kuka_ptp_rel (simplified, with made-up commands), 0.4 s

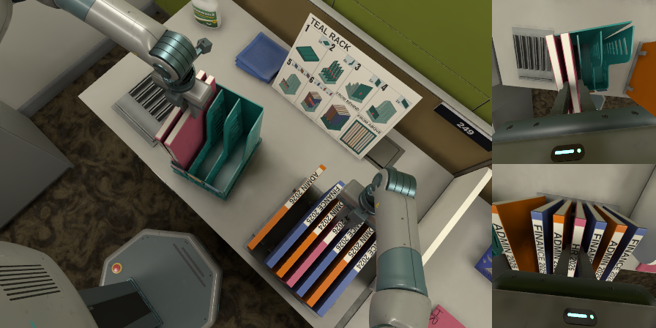R joints 80 25 -106 61 -81 80 28, 671 -235 206, -26 -3 -97, 13 -99 0, 18. L joints 89 46 -103 116 -97 81 -89, 535 239 326, -1 4 -100, 36 -93 -4, 22. Torso joints 905. Camera 413 -141 1139, 17 21 -96, 77 -63 0

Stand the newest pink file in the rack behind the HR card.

R: PTP_REL {A1 2.41, A2 1.87, A3 0.07, A4 4.58, A5 -0.15, A6 0.38, A7 2.56}
R: GRIP(0.0)
L: PTP_REL {A1 1.87, A2 -0.08, A3 1.24, A4 -0.19, A5 2.96, A6 1.69, A7 -0.42}
